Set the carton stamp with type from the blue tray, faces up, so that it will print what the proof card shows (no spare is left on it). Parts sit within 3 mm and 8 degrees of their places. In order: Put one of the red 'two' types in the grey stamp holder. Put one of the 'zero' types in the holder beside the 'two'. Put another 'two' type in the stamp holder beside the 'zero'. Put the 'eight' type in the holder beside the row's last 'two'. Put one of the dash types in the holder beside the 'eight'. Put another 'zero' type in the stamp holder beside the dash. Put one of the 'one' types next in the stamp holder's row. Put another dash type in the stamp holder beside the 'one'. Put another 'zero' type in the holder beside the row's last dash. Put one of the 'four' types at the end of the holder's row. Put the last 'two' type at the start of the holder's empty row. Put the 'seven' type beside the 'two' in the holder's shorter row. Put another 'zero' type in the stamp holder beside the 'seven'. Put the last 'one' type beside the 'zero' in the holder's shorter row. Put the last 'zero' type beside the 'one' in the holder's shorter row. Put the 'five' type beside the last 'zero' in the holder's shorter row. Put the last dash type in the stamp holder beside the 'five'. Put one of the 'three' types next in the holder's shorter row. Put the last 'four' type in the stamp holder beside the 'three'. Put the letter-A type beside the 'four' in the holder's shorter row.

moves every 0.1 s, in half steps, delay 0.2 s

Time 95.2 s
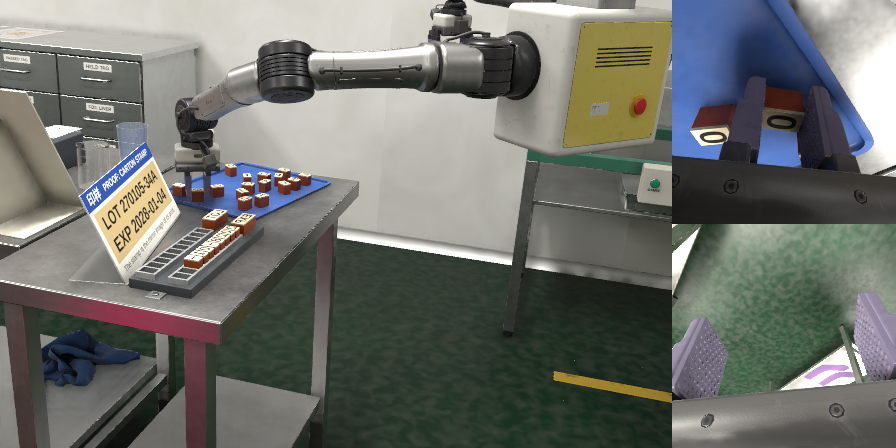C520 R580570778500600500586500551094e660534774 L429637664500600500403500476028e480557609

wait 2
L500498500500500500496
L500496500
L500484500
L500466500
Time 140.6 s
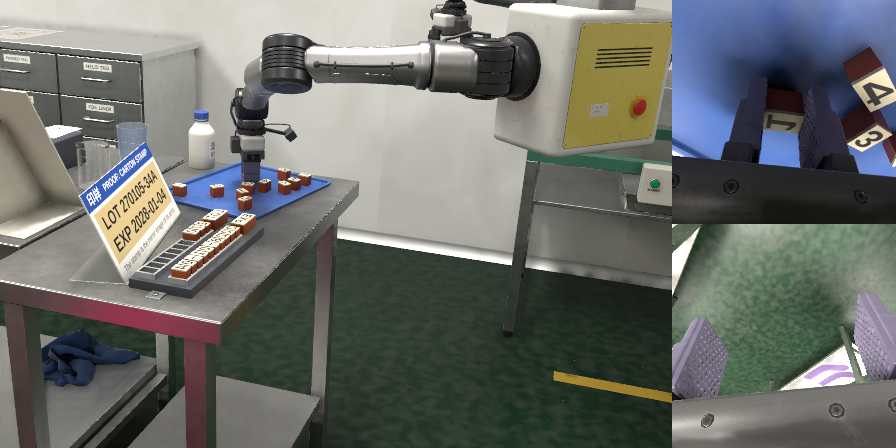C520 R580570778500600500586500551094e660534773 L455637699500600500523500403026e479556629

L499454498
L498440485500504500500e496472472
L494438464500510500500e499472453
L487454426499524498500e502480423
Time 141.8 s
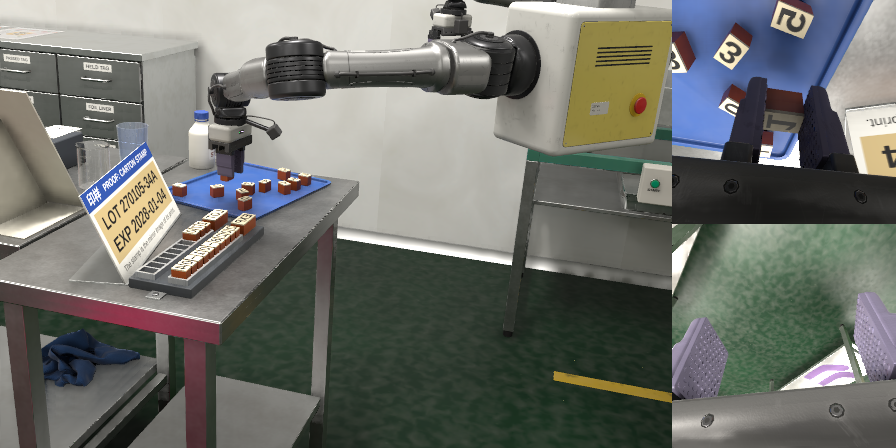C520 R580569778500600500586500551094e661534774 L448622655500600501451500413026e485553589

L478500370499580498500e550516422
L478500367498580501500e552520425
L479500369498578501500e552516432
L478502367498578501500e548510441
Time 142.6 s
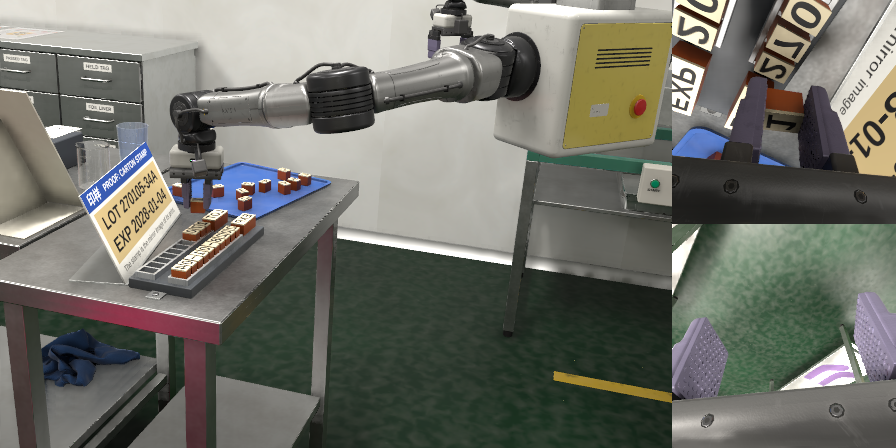C520 R580569778500600500586500551094e660534774 L439622601500600501400500505026e504558558

L490520447498522501500
L495518477498510501500
hold
hold
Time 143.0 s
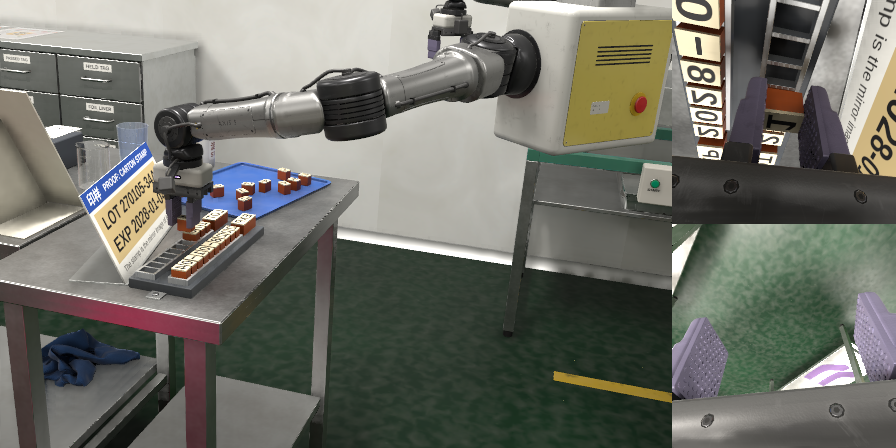C520 R580570778500600500586500551094e661534774 L436625585500600500404500529026e509560554

L501500502
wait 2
L500514500
L501526502
L499528503
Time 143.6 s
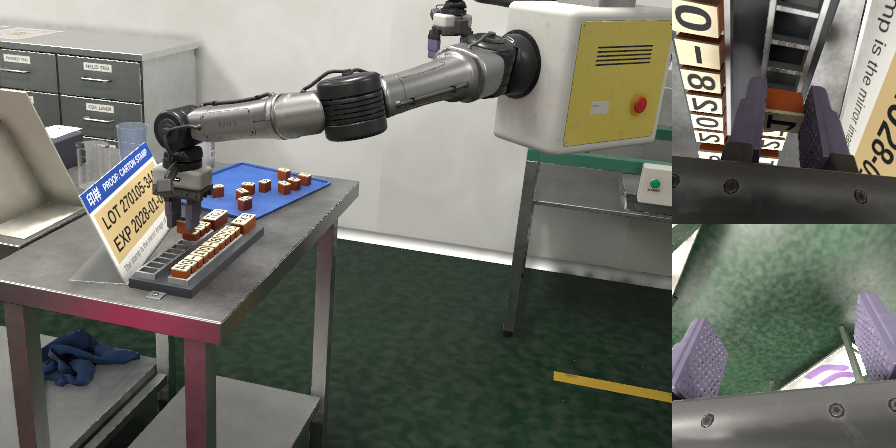C520 R580570778500600500586500551094e661534774 L436625585500600500404500529026e509560554

L500522500
L499518498
L500516500
L499514503
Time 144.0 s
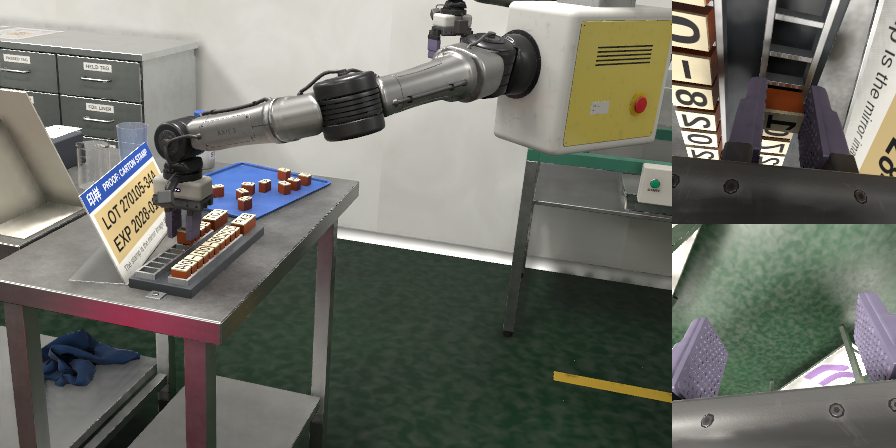C520 R580569778500600500586500551094e661534774 L436631585500600500404500529026e508560555

L501510502
hold
hold
hold
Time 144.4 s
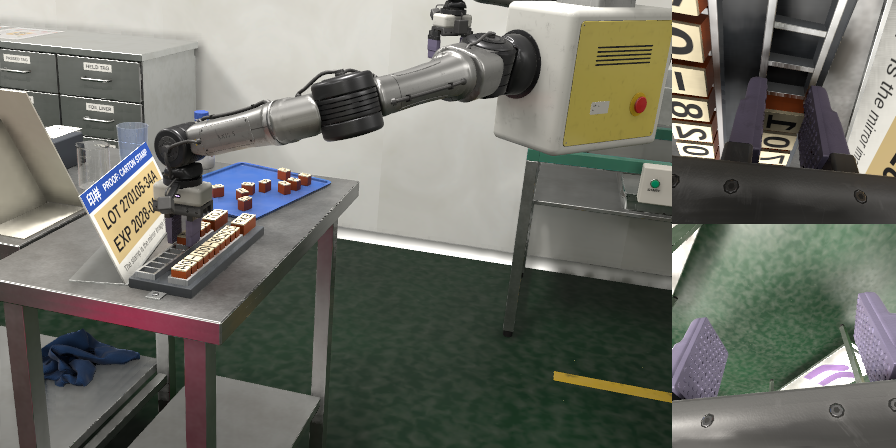C520 R579570778500600500586500551094e661534774 L436633585500600500404500529026e507560555

L500502500500500500510
L500502500500500500509
hold
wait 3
L500488500
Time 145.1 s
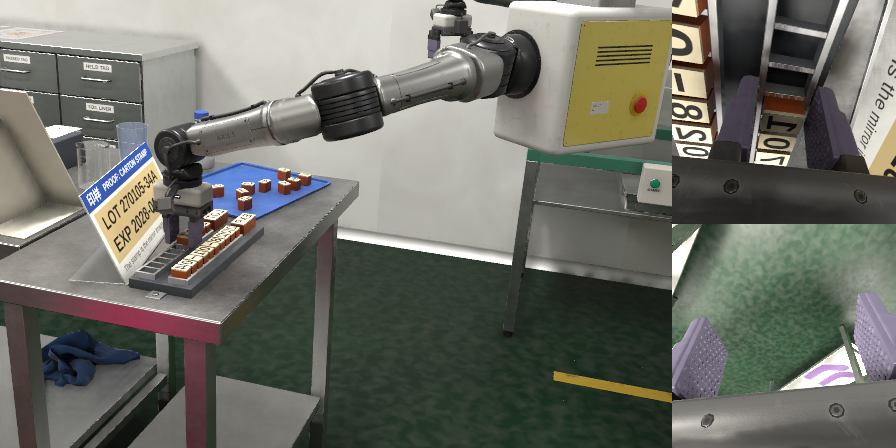C520 R580570778500600500586500551094e661534774 L436633585500600500404500529035e507560555

L501470502
L502458522500496500500
L501456558500490500500
L503466595500482500500e474494523
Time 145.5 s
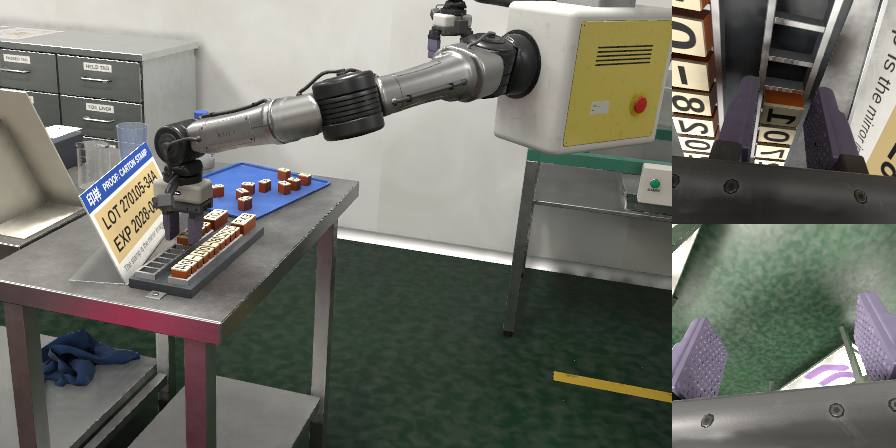C520 R580570778500600500586500551094e661534774 L436631585500600500404500529035e508560555

L503482618500472500500e464494537
L505496624500466500500e457494548
L504498627502462499500e452488559
L504500627502462499500
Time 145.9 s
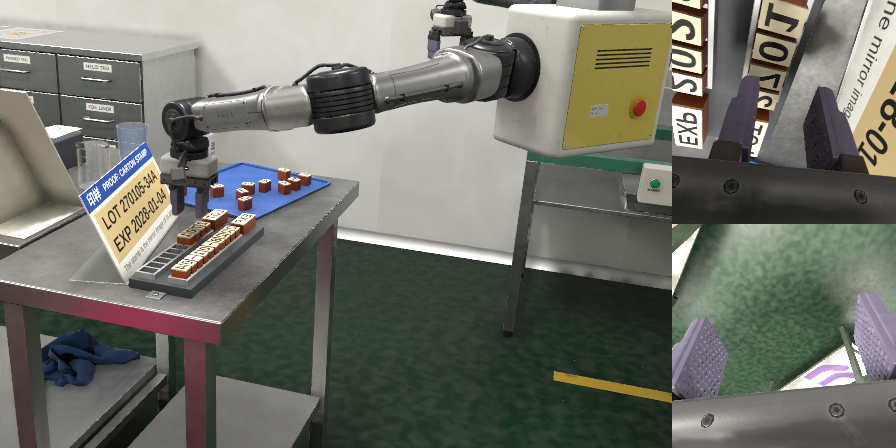C520 R580570778500600500586500551094e660535773 L437624602499600500401499517035e504558559

L506500626500462500500
L506500626500462500500
L506500626500460500500
L504498627502460499500
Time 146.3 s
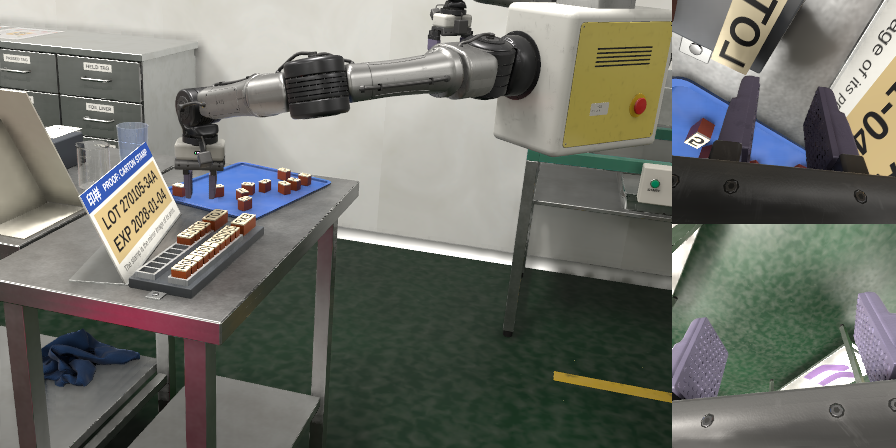C520 R579570778500600500586500551094e660534774 L437624628499600500400499491035e493556572

L506500626500460500500e459486596
L504506623500462500500e464486601
L504514616500466500500e471490601
L504524589500474500500e479498584
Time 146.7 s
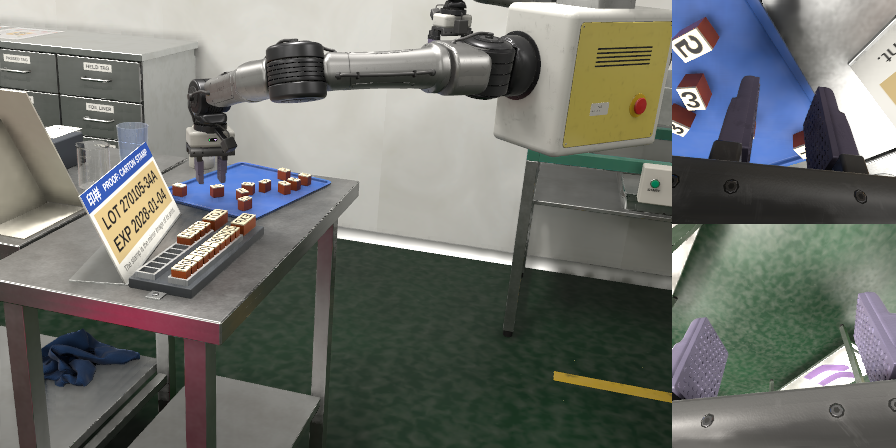C520 R579569778500600500586500551094e660534774 L439624653500600500407500463035e484553590

L503532554500486500500e489504559
L502530522500494500500
L499516506
hold
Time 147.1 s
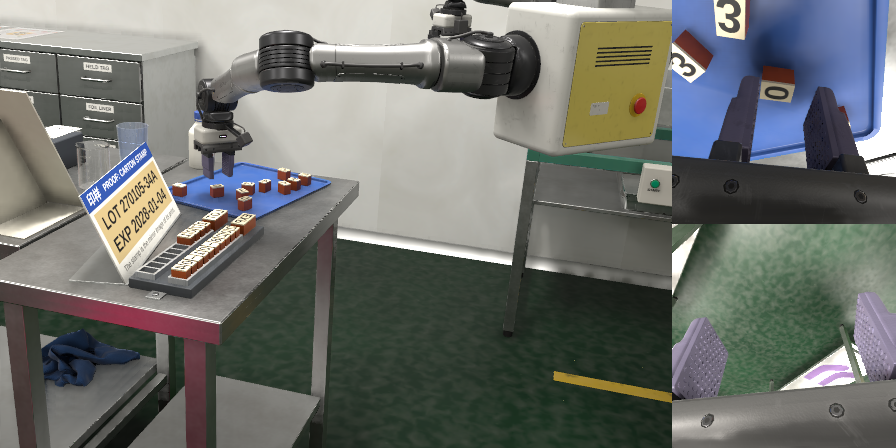C520 R579569778500600500586500551094e660534774 L439628672500600499415500447035e480552608

hold
hold
L500514500500498500500
L500528500
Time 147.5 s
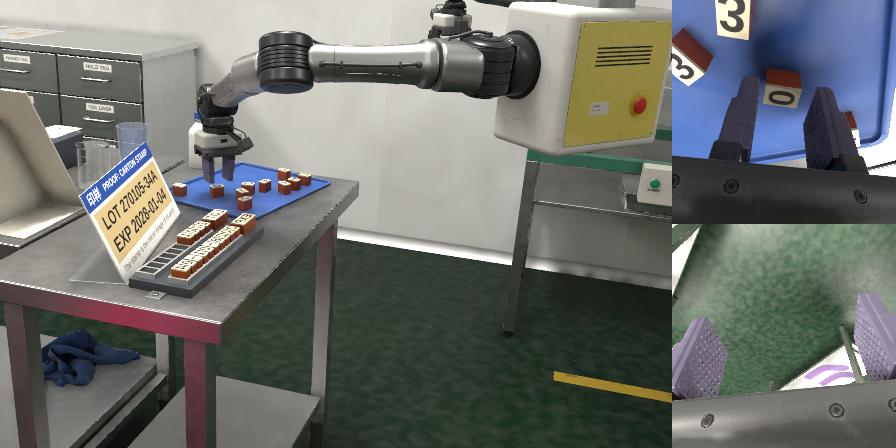C520 R579569778500600500586500551094e660534774 L439630673500600499416500446035e480553610

L500534500500498500500
L500526500
L500516500
hold
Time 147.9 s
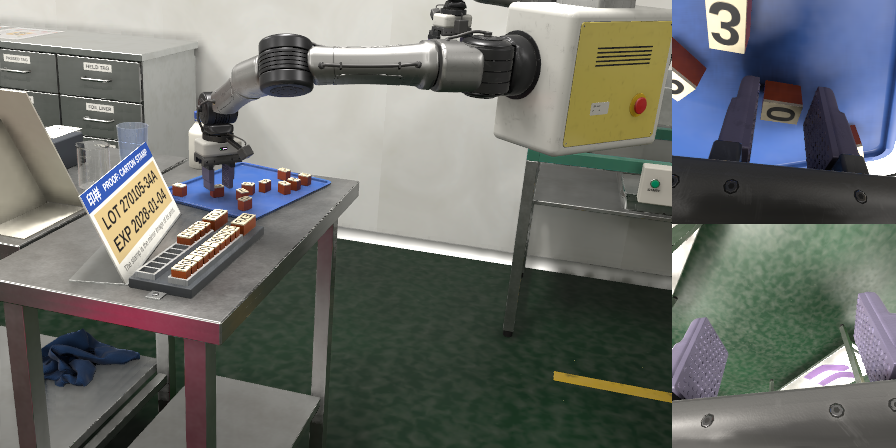C520 R580570778500600500586500551094e660534774 L439636673500600499417500445035e479554611

hold
hold
L500500500500500500496
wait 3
L500500500500500500496
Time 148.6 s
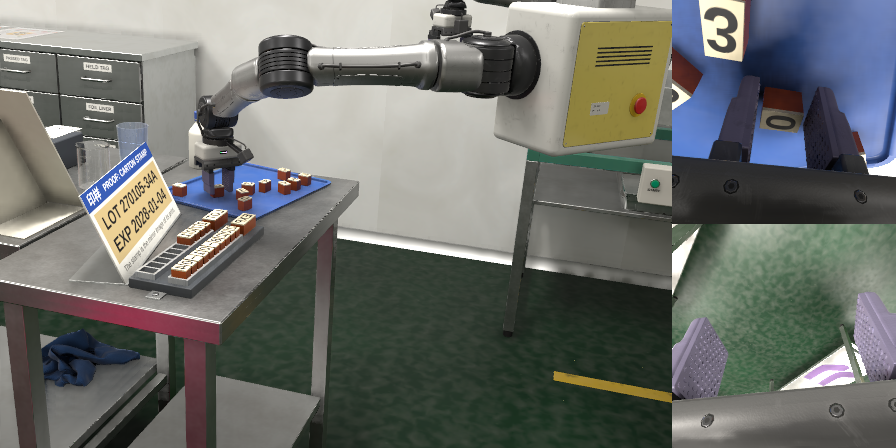C520 R580570778500600500586500551094e660534774 L439637673500600500417500445035e479555612

hold
L500500500500500500496
hold
L500500500500500500496
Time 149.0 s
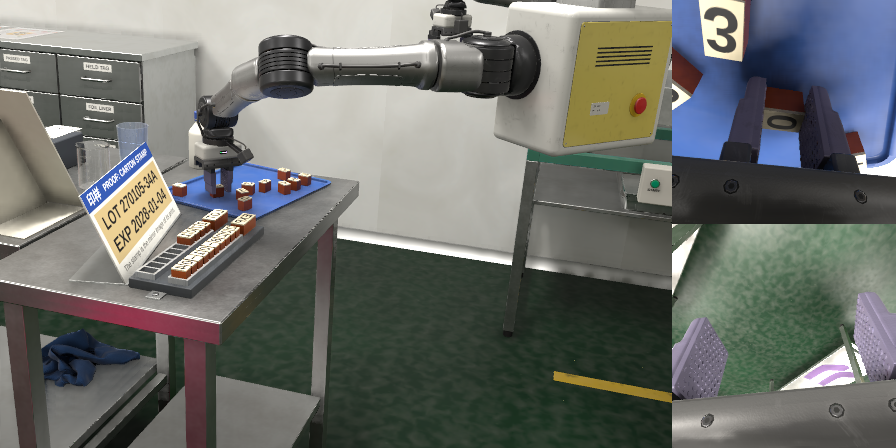C520 R580570778500600500586500551094e660534774 L439637673500600500417500445027e479555612

hold
L500498500
L500496500
L500482500
L500462500
L500444488
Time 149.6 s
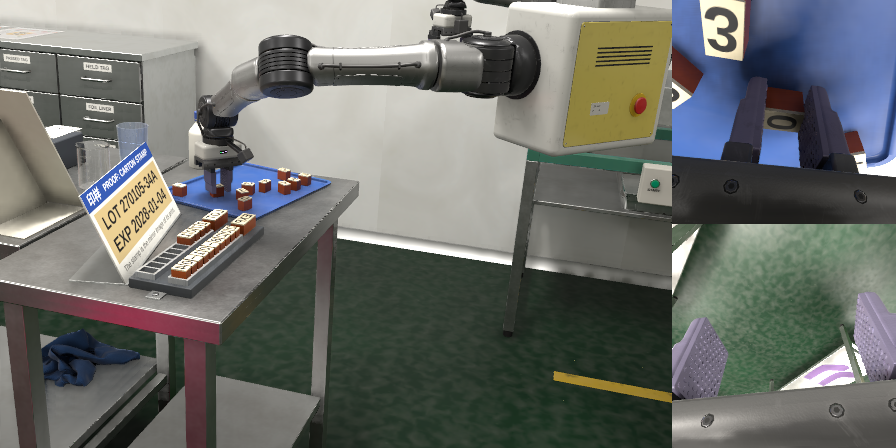C520 R580570778500600500586500551094e660534774 L439636673500600500416500445026e479555612

L498436471500504500500
L496446437500512500500
L495466397500522500500
L493486368500530500500
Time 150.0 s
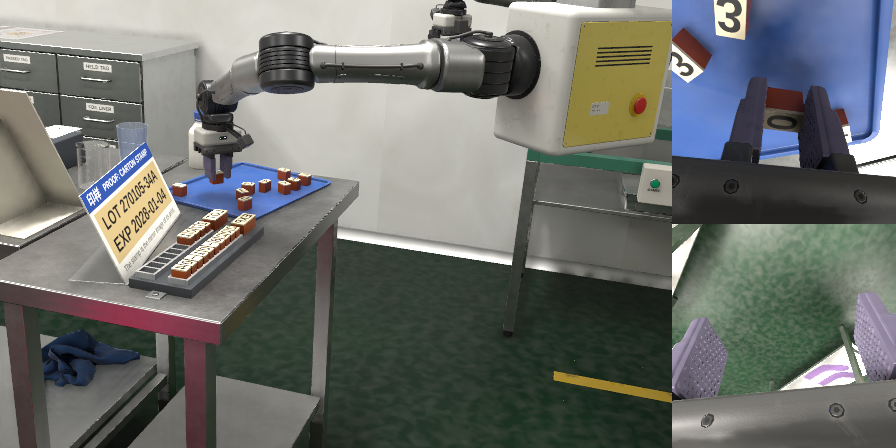C520 R579569778500600500586500551094e660534774 L439627671500600500416499446026e480552606

L492496359500536500500
L493500361499540498500
L494500362499542498500
L491500362500542500500e555520414
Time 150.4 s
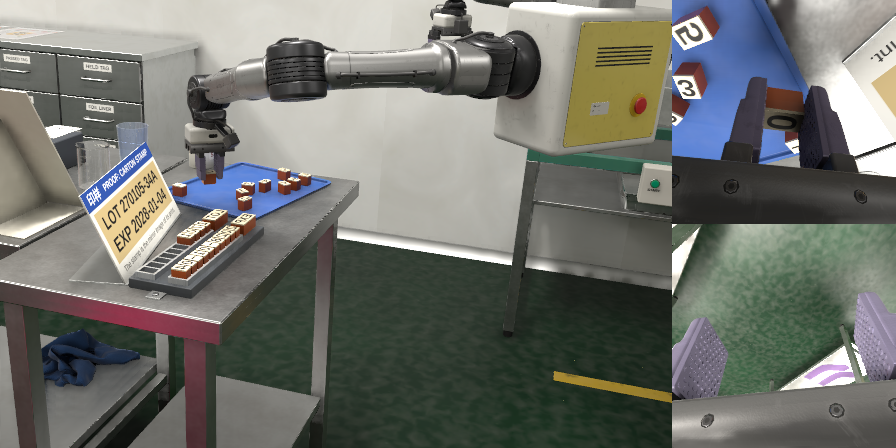C520 R580570778500600500586500551094e660534774 L438622647499600500407499463026e487553585

L492500359500542500500e554528421
L493502361500542500500e556522427
L494502362498540501500e550516440
L492502363498540501500
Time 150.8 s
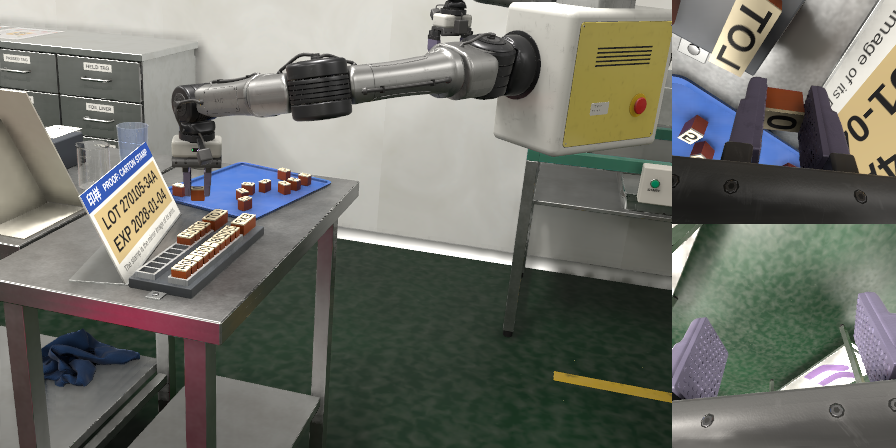C520 R579570778500600500586500551094e660534774 L436622618500600500400500492026e497557567

L491504369500538500500
L495512390500530500500
L496518422498520501500
L498518459498510501500
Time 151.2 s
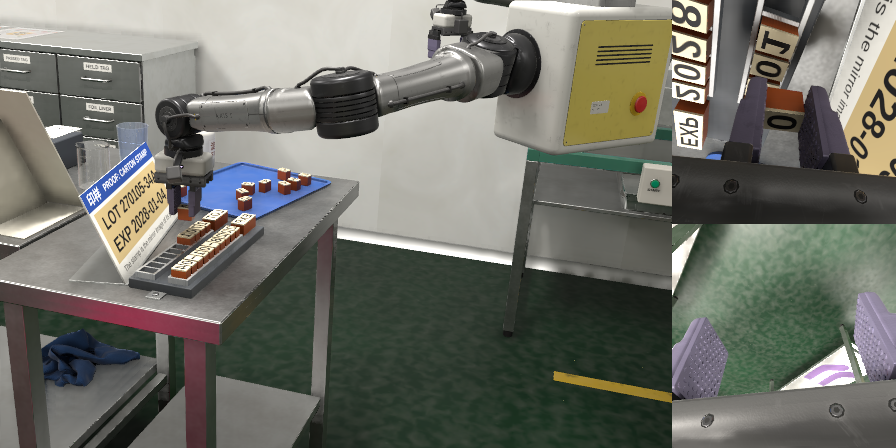C520 R580570778500600500586500551094e661533774 L435622590500600500402500520026e507560556

L498510485
hold
hold
hold
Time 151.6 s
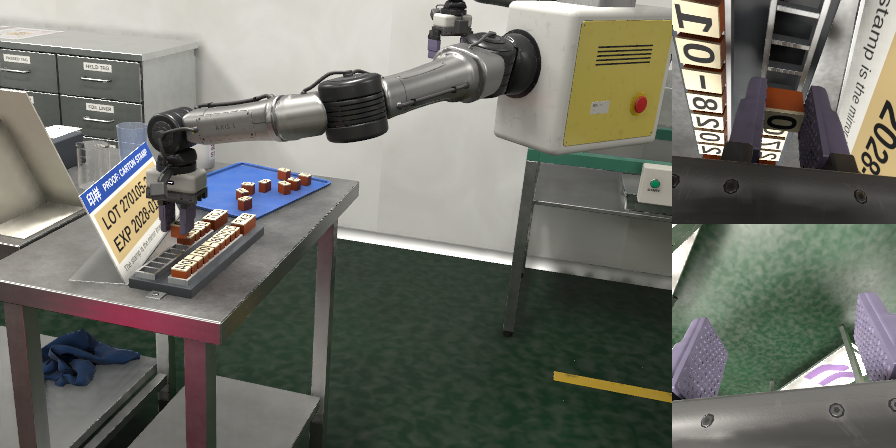C520 R580570778500600500586500551094e661533774 L434625579500600500404500529026e509560553

L499514503
L500528504
L499530503e496510505
L500522500
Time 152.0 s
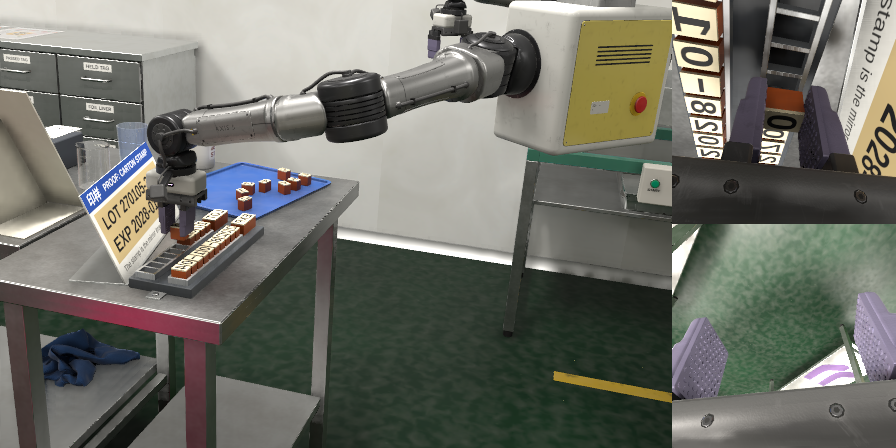C520 R580570778500600500586500551094e661533774 L434627579500600500404500529026e509560553

L500518500
L500514500
L500512500
L500510500
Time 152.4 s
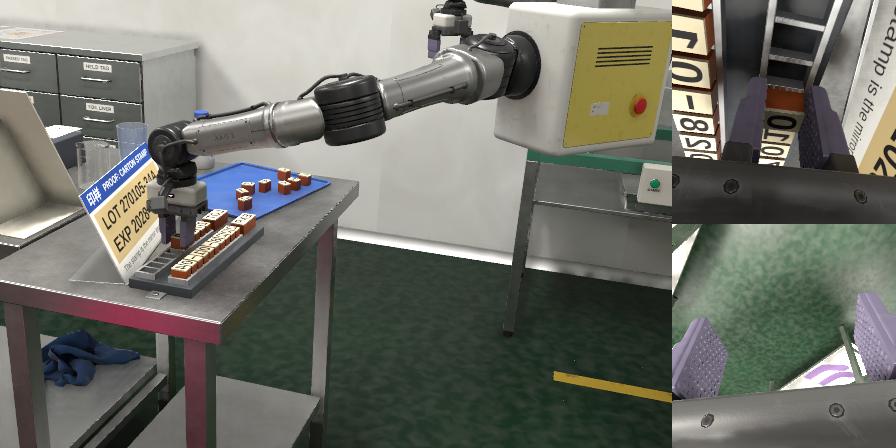C520 R580569778500600500586500551094e660534774 L434632580500600500404500529026e508561554

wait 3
L500502500500500500510
L500502500500500500507
hold
hold
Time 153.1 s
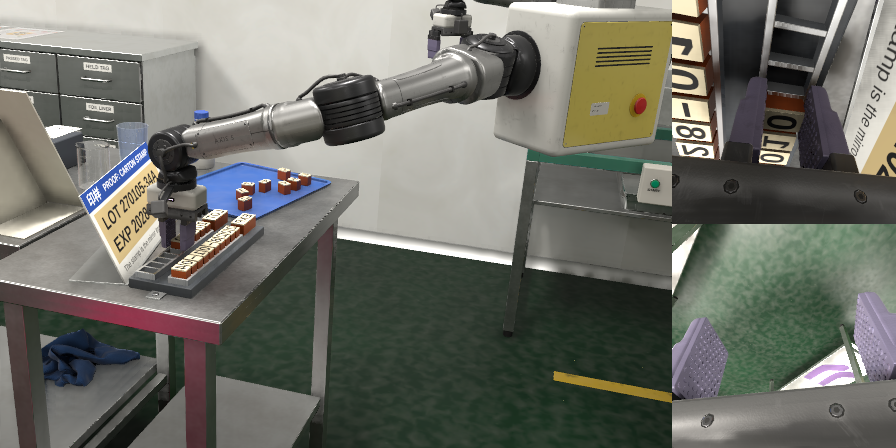C520 R579570778500600500586500551094e660534774 L434633579500600500404500529026e508562555

hold
hold
L500488500
L501468502
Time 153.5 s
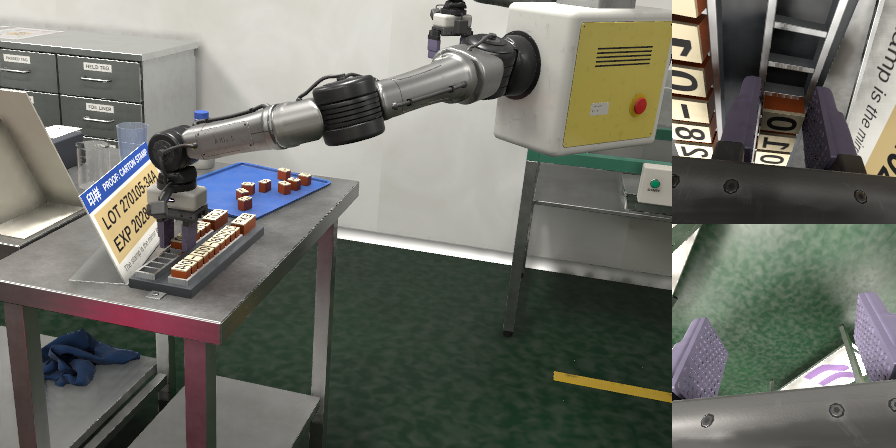C520 R580570778500600500586500551094e660534774 L434633580500600500404500529033e508562555

L506454525500494500500
L517456560500482500500
L526470597500466500500
L532486619502450499500e479500520
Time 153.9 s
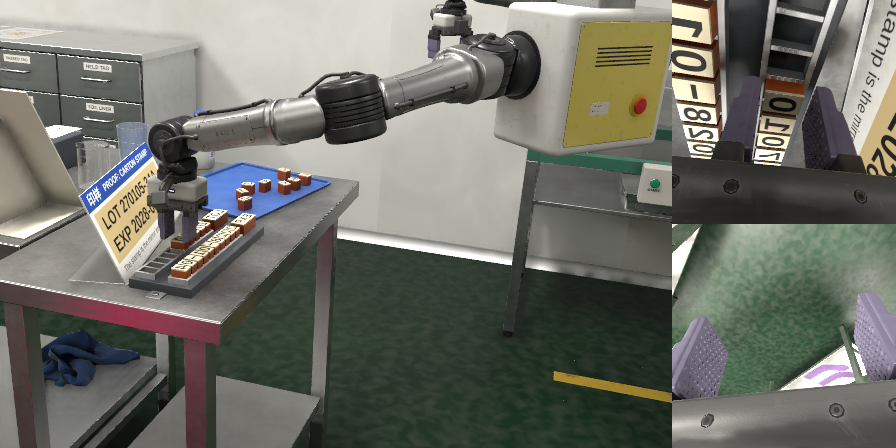C520 R580570778500600500586500551094e660534774 L435628581500600500404500528033e509561554

L532494626502442499500e474498526
L533498628500438500500e464494537
L534502625499436498500e459492544
L535498627502436499500e456488551
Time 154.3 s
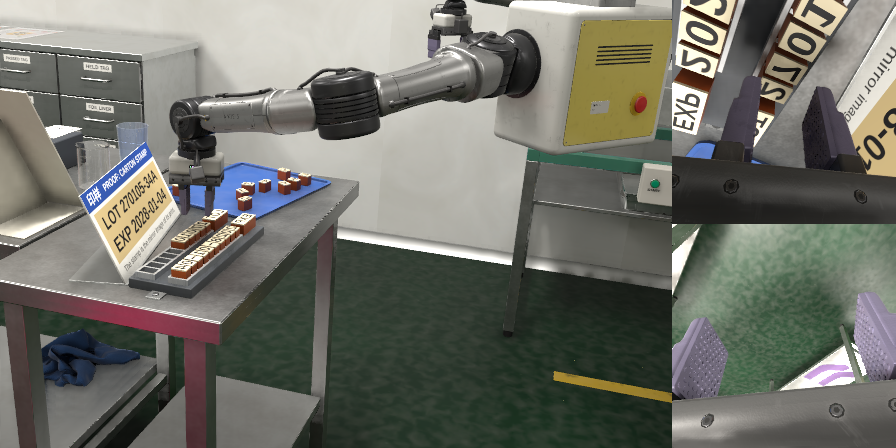C520 R580569778500600500586500551094e660533774 L440624600500600500400500502033e506559557

L534500630502436499500
L535500627500436500500
L533504624500438500500
L532514615500442500500
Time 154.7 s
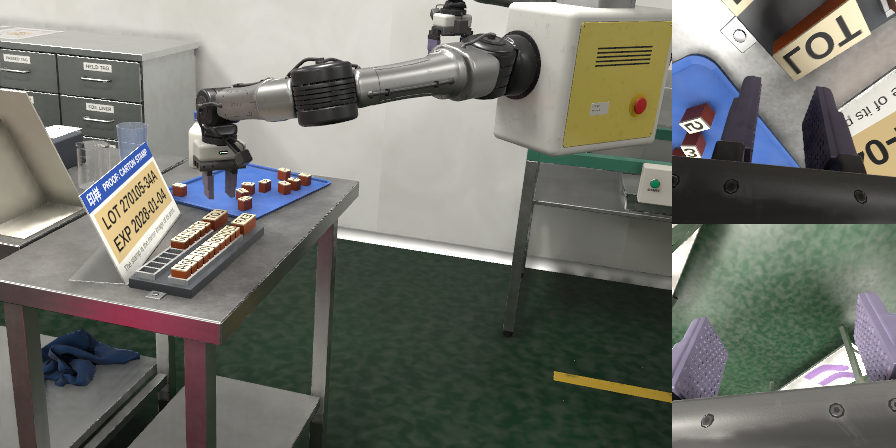C520 R580570778500600500586500551094e660534774 L448624629500600500411500454033e497557567

L527524592502454499500
L517534558502470499500
L506530525500486500500
L500516507500494500500
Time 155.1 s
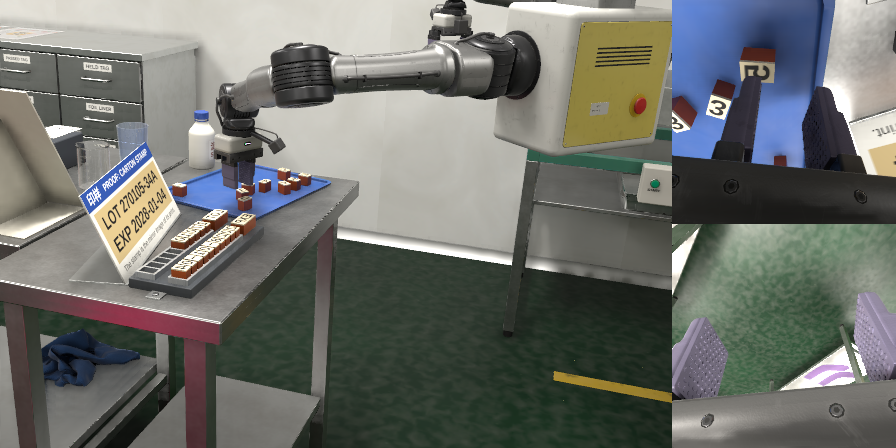C520 R579569778500600500586500551094e660534774 L454626653500600499436499423033e487554583

hold
hold
hold
L502514499
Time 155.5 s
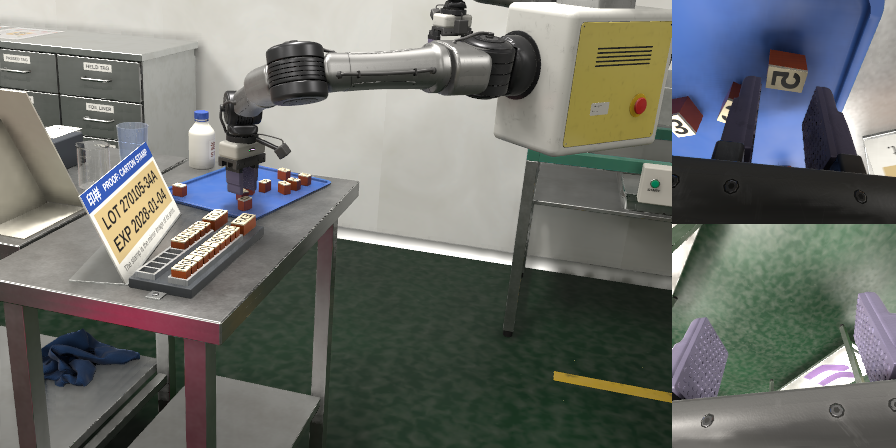C520 R579569778500600500586500551094e660534774 L455630656500600499441500419033e486554587

L500530500500498500500
L500534500
L500526500
L500514500
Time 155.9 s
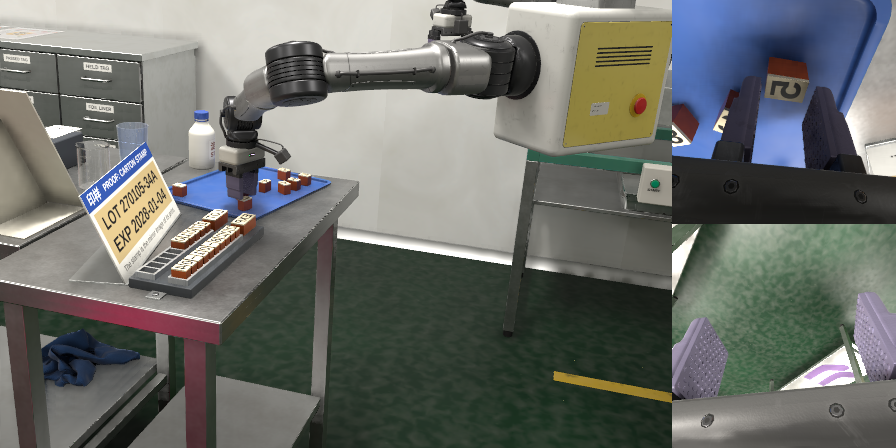C520 R580570778500600500586500551094e660534774 L455634656500600500442500419033e485554588

hold
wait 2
L499500498500500500496
hold
hold
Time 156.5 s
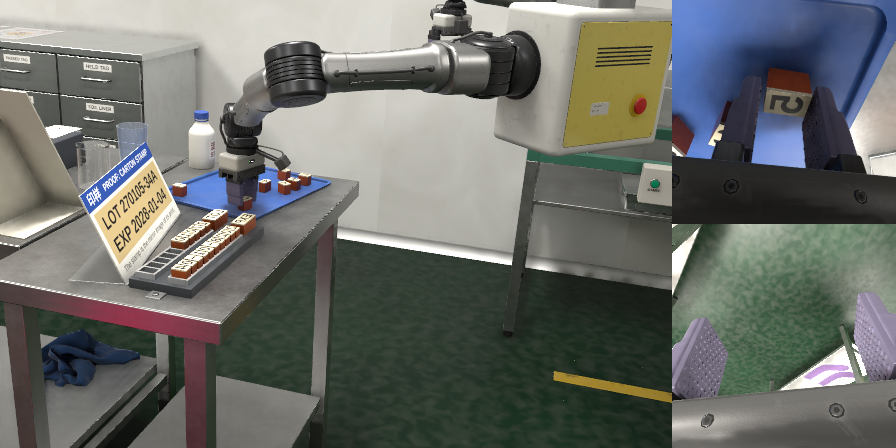C520 R580570778500600500586500551094e660534774 L455637656500600500442500419033e485554589

hold
L501500502500500500496
hold
L500500500500500500496
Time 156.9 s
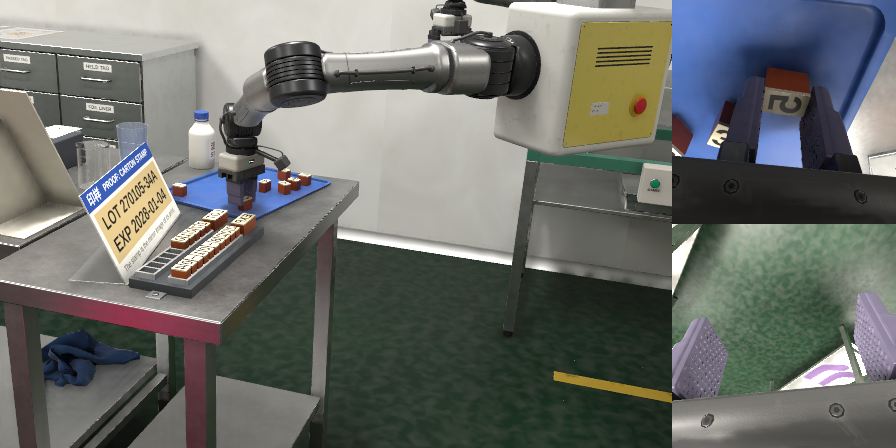C520 R580570778500600500586500551094e660534774 L455637656500600500442500419029e485554589

hold
L500498500500500500496
L500496500
L500484500
L500466500
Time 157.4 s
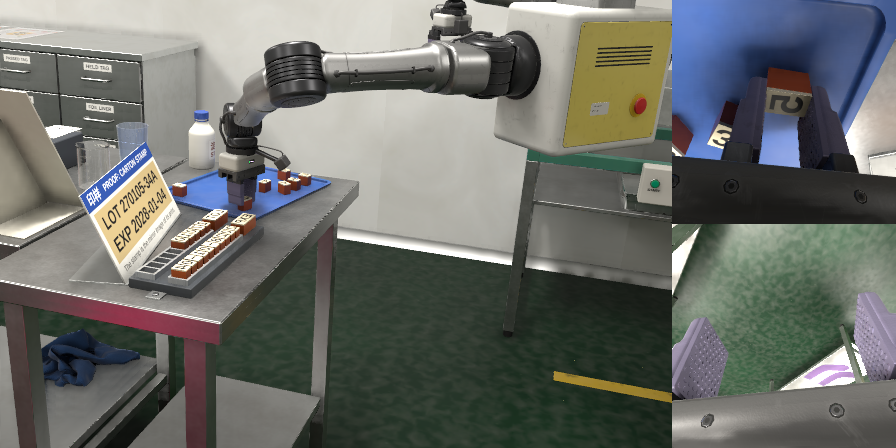C520 R580570778500600500586500551094e660534774 L455637656500600500442500419026e485554589

L499448494500498500500
L496438482500494500500
L486444452500478500500
L477462415500456500500
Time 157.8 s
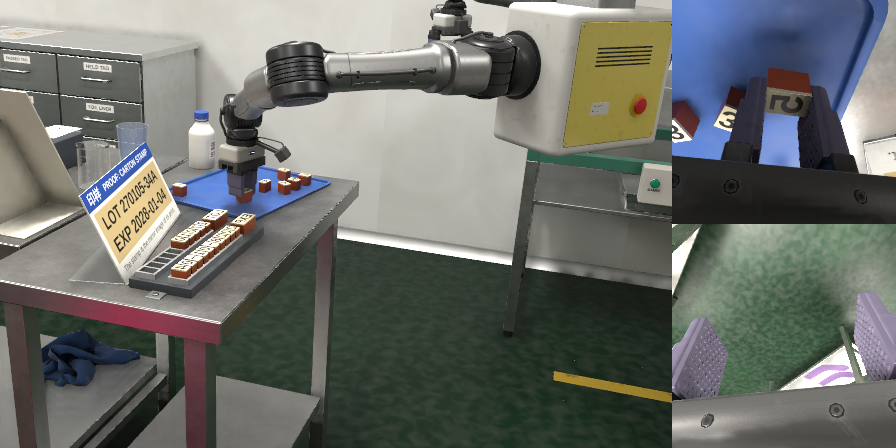C520 R580570778500600500586500551094e660534774 L455630656500600500442500418026e486554586

L471482386500434500500e547516421
L468494374500420500500e552526420
L466500375500414500500
L466502375500412500500
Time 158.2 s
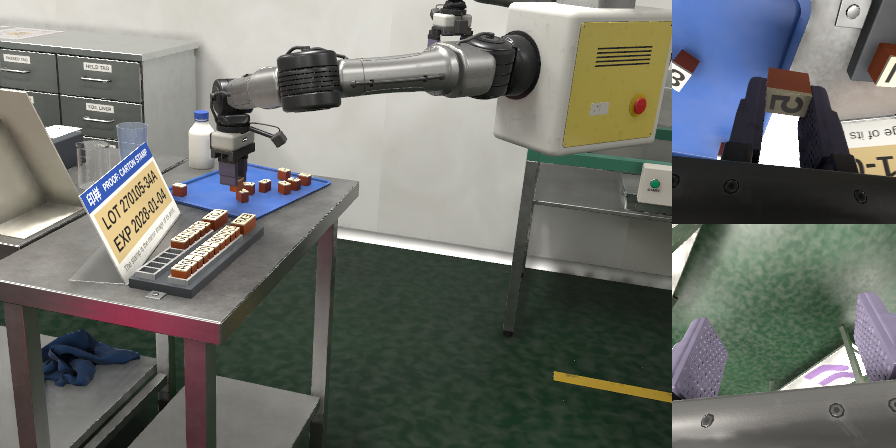C520 R579569778500600500586500551094e660534774 L451622640500600500467500405026e493555573

L465502373500410500500
L465500373500410500500
L466500375499410498500e534512464
L466500377497412499500e528514473
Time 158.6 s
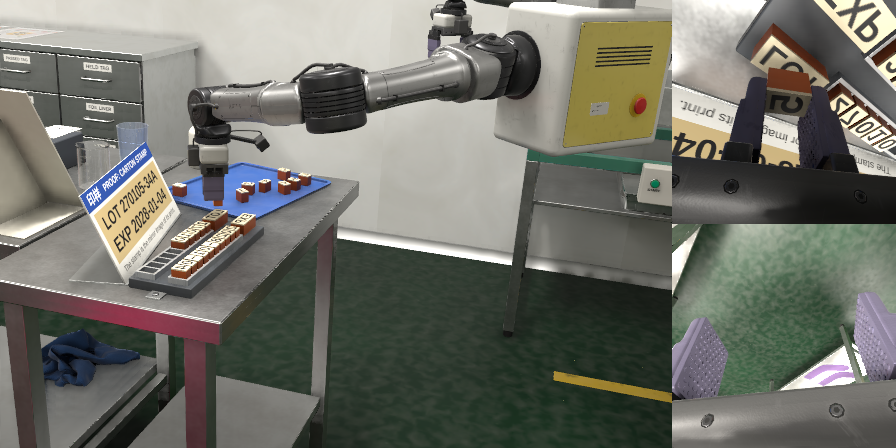C520 R580570778500600500586500551094e661534774 L444622615500600500529500404026e503559560

L467502379498414501500e522512479
L467504384498420501500e519510486
L473512404500436500500
L483518435500458500500
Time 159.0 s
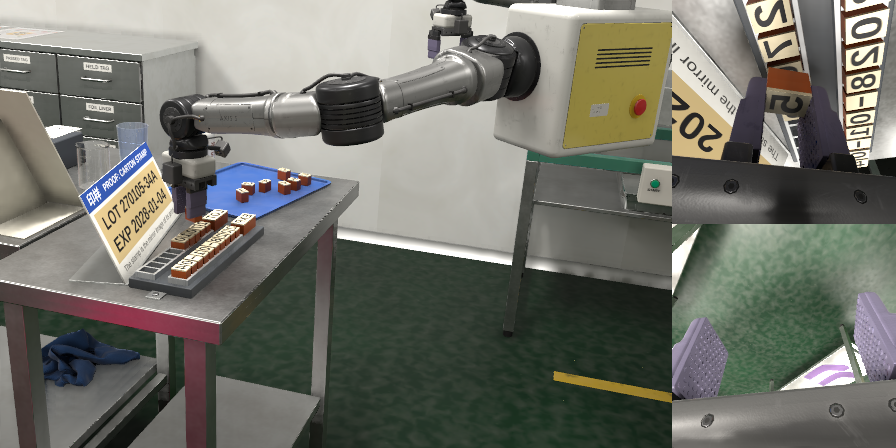C520 R580569778500600500586500551094e660534774 L437622589501600500580499440026e509562554

L490518466498480501500
L497510488498494501500
hold
hold
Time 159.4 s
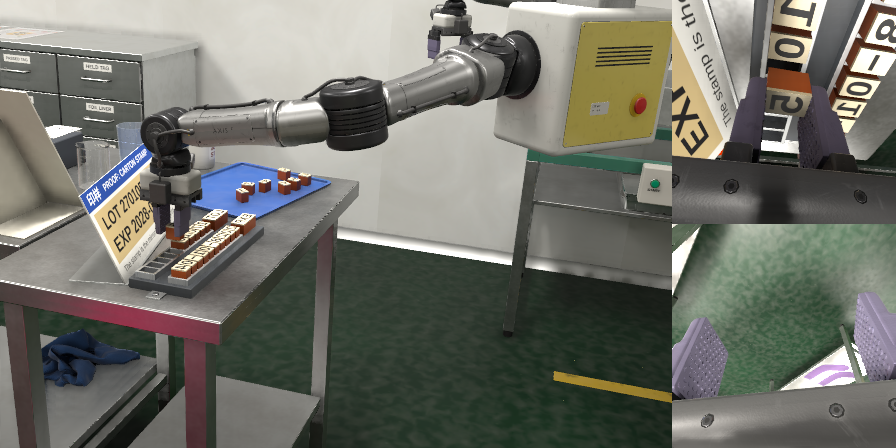C520 R579570778500600500586500551094e660534774 L433624574501600500595499469026e510563553

L498514501
L498526501
L500528500
L500522500
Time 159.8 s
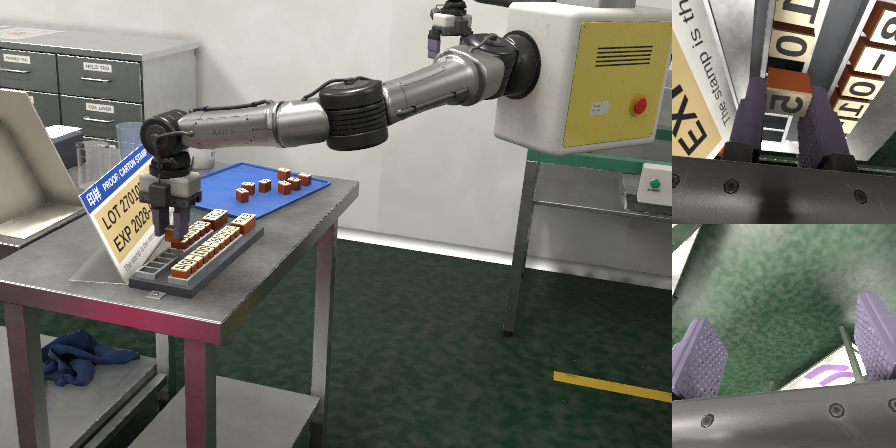C520 R580570778500600500586500551094e660534774 L432626574500600500596500470026e510563553

L500518500
L498516501
L498512501
L500508500
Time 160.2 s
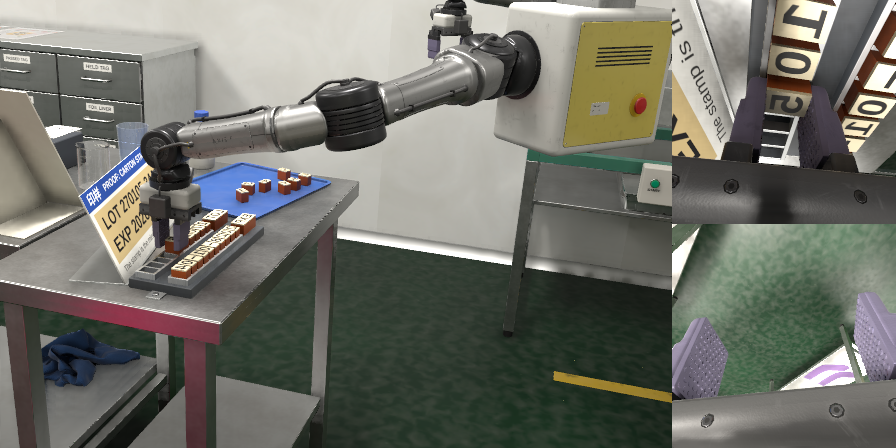C520 R580570778500600500586500551094e660534774 L433631574500600500595499470026e509564554

hold
L500502500
L500502500500498500500
hold
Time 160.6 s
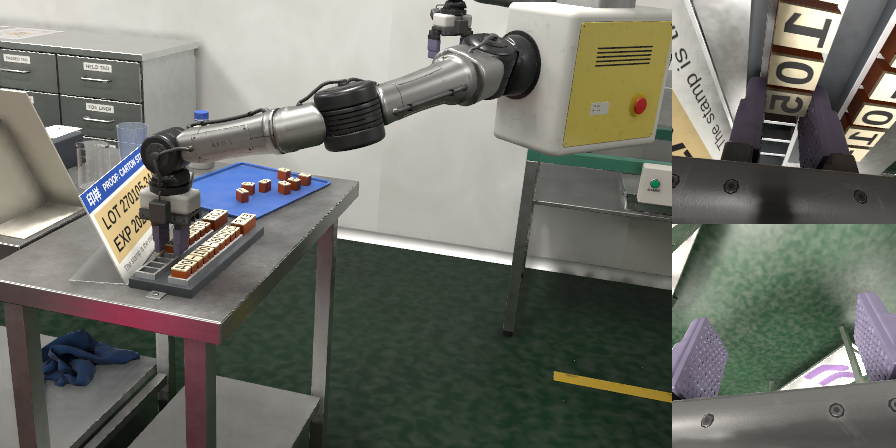C520 R580570778500600500586500551094e660534774 L432633574500600500595500470026e508564555

hold
L500502500500500500510
L500502500500500500509
hold
hold
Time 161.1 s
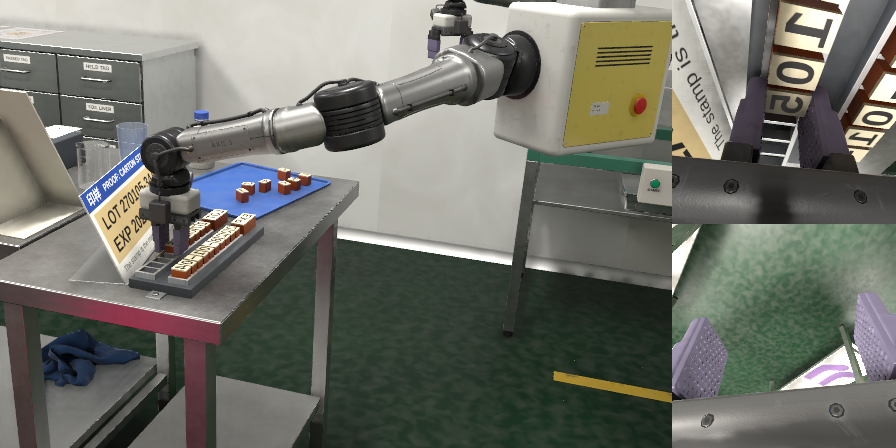C520 R579570778500600500586500551094e660534774 L432633574500600500596500471026e508564555

L500496500
L501476502
L504456510
L518454543500502500500
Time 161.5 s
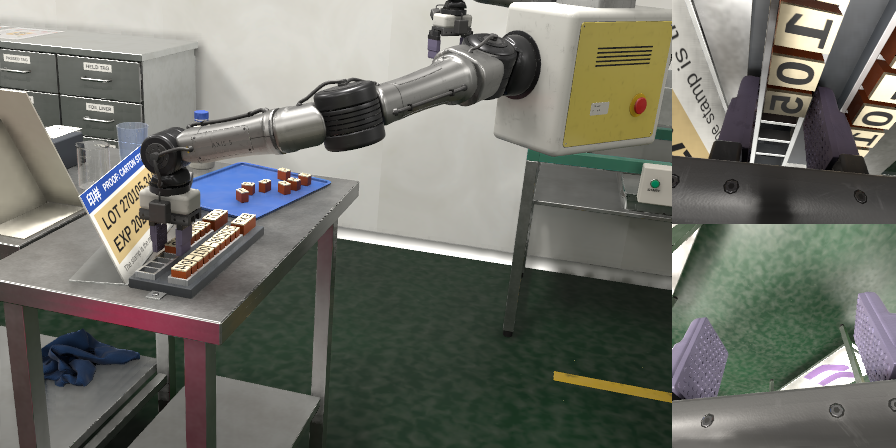C520 R580570778500600500586500551094e660534774 L432633574500600500596500471035e508564555

L533464583e511500491
L544480612500504500500
L549492623500506500500
L546498627500506500500
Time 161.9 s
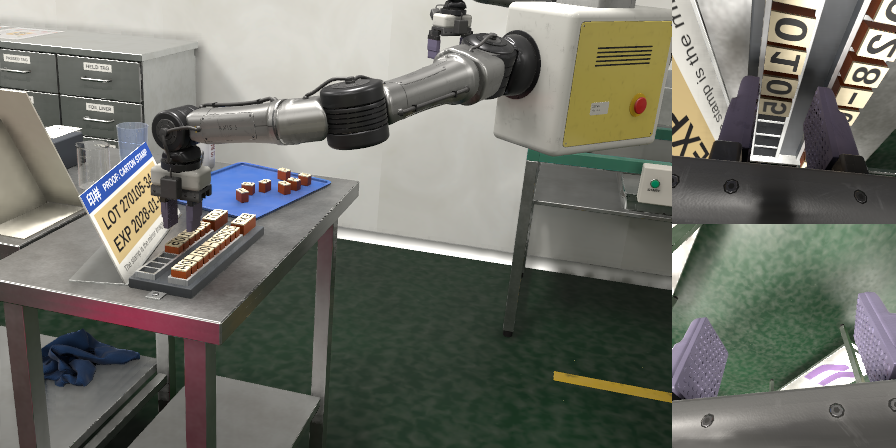C520 R579569778500600500586500551094e660534774 L437624585500600500595500470035e510562553

L538500629502506499500
L524502633502506499500e451490550
L509502636501508497500e440484566
L488498635500508500500e429476587
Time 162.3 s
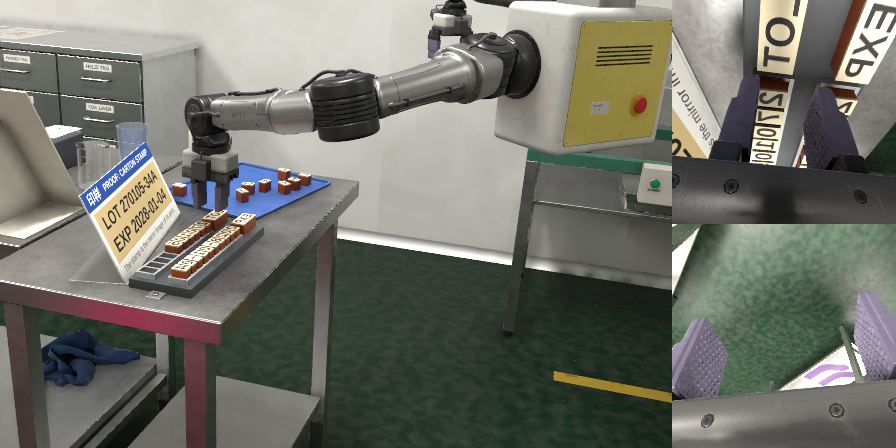C520 R580570778500600500586500551094e660534774 L445624607500600500594500466035e506561556

L469498631500506500500
L447498623500506500500
L431500616502508499500
L420500609500508500500
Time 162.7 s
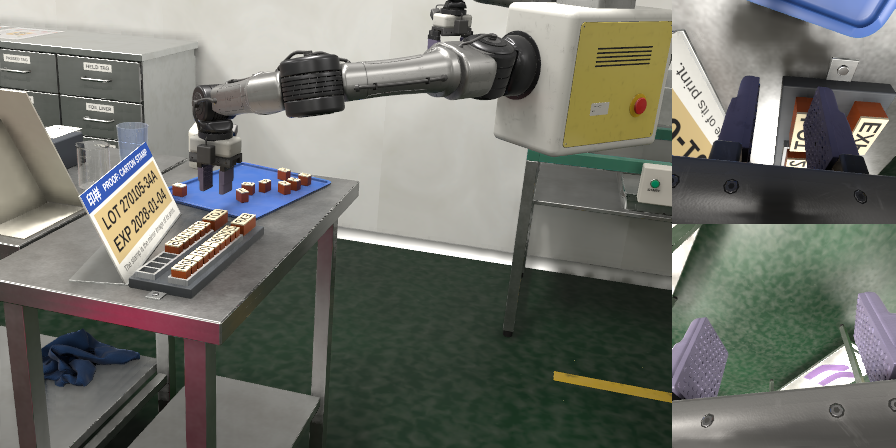C520 R580570778500600500586500551094e660534774 L442624638500600499592500461035e493556573

L415500602501506502500e457482647
L417506597501506502500e470492651
L422516587
L447530562501504502500
